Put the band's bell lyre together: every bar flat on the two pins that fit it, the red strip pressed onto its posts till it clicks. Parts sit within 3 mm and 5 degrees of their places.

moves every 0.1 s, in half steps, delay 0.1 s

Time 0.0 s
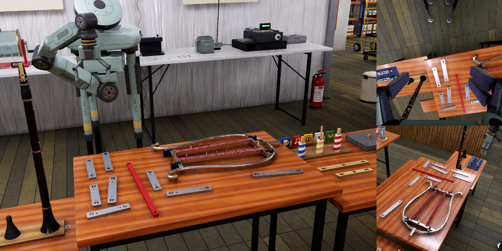C520 R397593655500600500600500510120e330575698

hold
B502502500
B507506500
B513513499
B520520499
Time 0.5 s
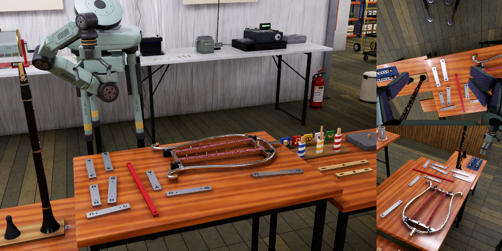C520 R398593654500600500600500510120e331575697

B527526499
B533530499
B538535498
B541539498
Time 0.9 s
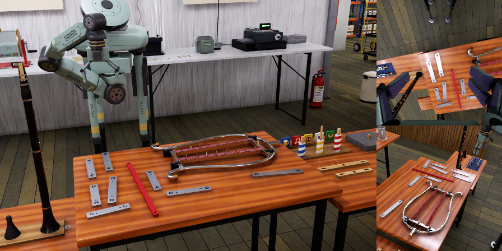C520 R410593643500600500600500509120e342575688

B544542498
B545543499
B545543498
B545543498
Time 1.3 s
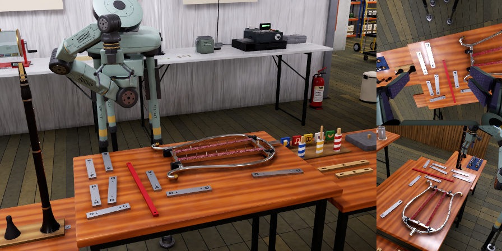C520 R428593627500600500600500509120e360575672

B543540498
B540537499
B536534499
B531530499
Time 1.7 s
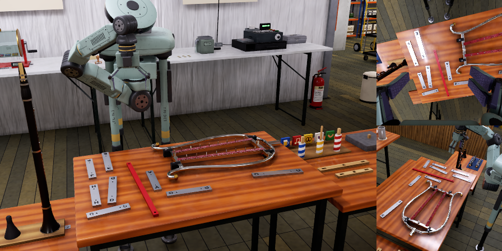C520 R446593610500600500600500508120e378575656

B525524499
B520519499
B513512499
B506506500
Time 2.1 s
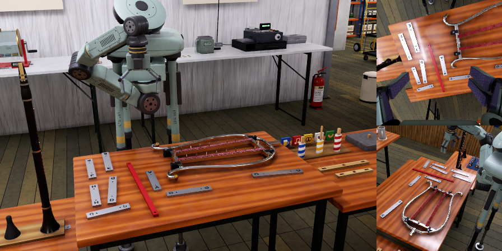C520 R456593601500600500600500508120e389575646

hold
hold
hold
hold
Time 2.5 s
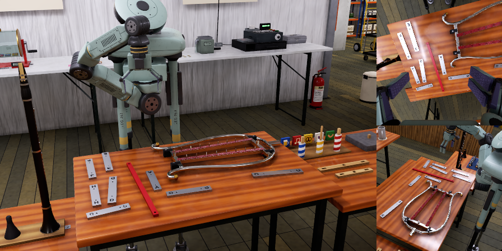C520 R457593601500600500600500508120e391575644

hold
R527506498500508500460
R555514495500516500460e528490475
R581522492500524500460e542496453
R598526491500530500460e554502437
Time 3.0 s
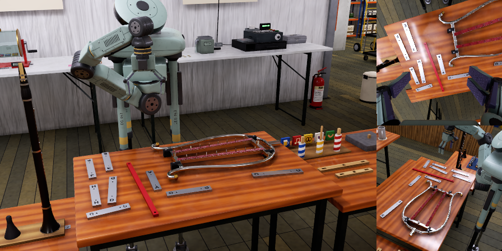C520 R462594600500600500600500503114e393574642

R606530489500532500460e565504435
R609530489498530499460e570506438
R609532489498530499460e574506440
R611532490499532497466e579506443
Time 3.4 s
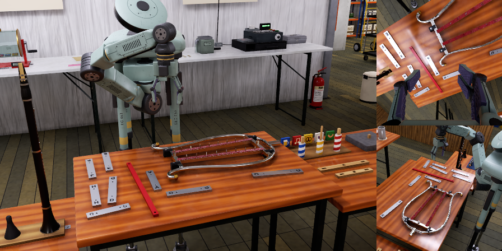C520 R483600598499600500598501481079e406575629

R608532490499532497500e581510447
R606534489498532499500e587526442
R610536487498532499500e597542436
R610538487499532497500e595532451
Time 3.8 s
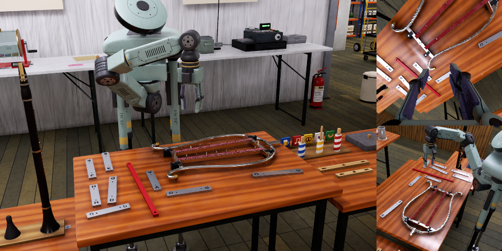C520 R505607596499600500591501459045e424577618

R611540490499532497500
R605538491498532499500e592518478
R606540489498532499500e598532477
R605542488499532497500e595528485
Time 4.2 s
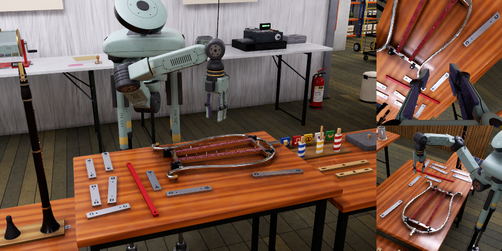C520 R525614594499600500581501441045e444582610

R605544488499532497500
R604546490498532499500
R605552488498532499500
R600556488498532499500
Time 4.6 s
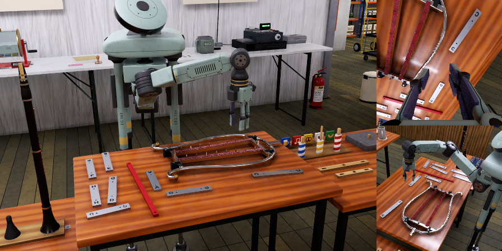C520 R550624592499600500563501423045e465587608

R597558488499532497500
R595562489499532497500
R590570489498532499500
R583576489498532499500
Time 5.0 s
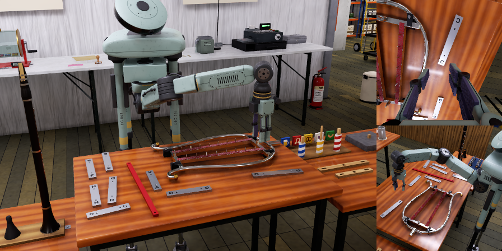C520 R570636590499600501544501410045e485594611

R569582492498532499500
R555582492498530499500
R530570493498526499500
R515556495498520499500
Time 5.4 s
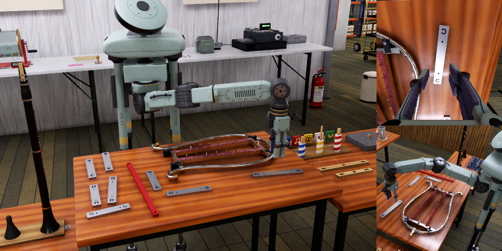C520 R585652589499600501523501403045e501604616

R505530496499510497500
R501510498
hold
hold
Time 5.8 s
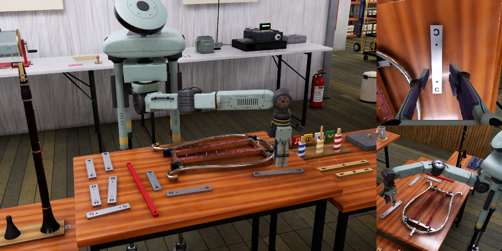C520 R587660588500600500514500401045e502608616

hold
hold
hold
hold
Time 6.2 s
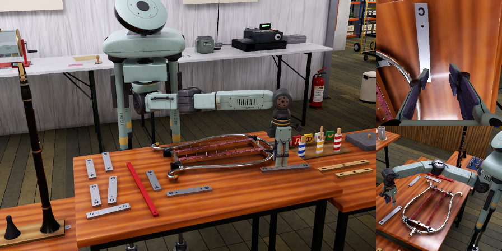C520 R587660588500600500514500401045e501607616

R515500514
R532500532
R544502547
R543502548499502502500
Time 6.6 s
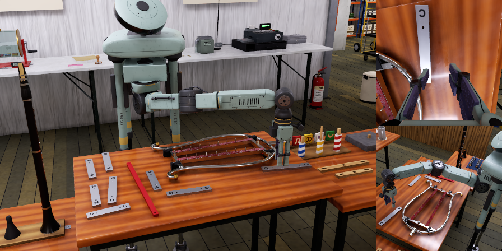C520 R590660591500600500514500401045e504608618

R538500541
R530498531
R519500519
hold
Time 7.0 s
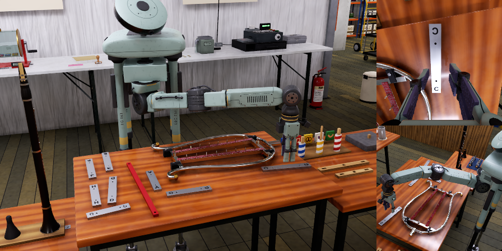C520 R598660600499600500513500401045e512609624

R500500500
hold
hold
hold
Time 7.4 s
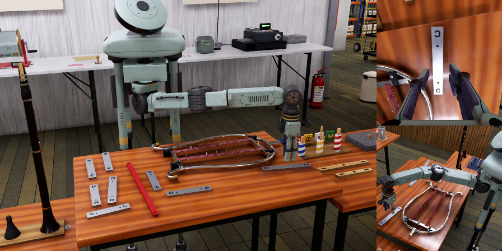C520 R599660600499600500513500401045e513609625

R499520502500500500491
R500540504
R500550504
R501546503
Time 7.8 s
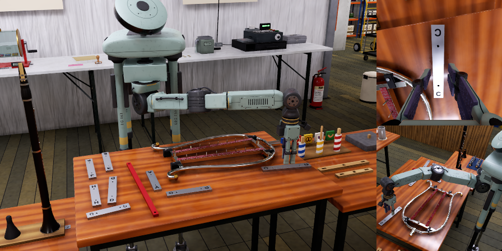C520 R599665601499600500513500401036e512610624

R499536502
R500524500
R500514500
hold
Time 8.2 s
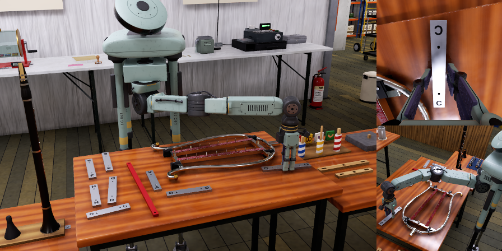C520 R599672601499600500513500401036e511614622

hold
hold
R500500500501500498482
hold
R500500500500500500500
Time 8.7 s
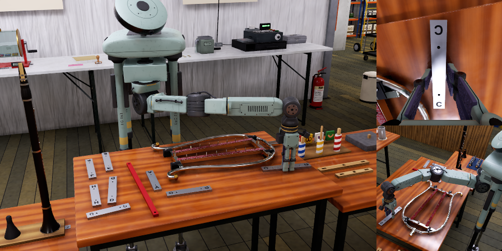C520 R599672601500600500513500401032e511614622

R500500500
hold
hold
R500484500
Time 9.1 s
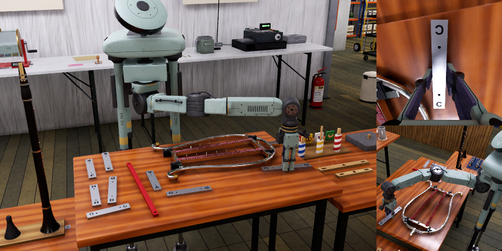C520 R599672601500600500513500401030e511614622

R500458500
R497432505498502499500
R490422515498508499500
R480428528500522500500
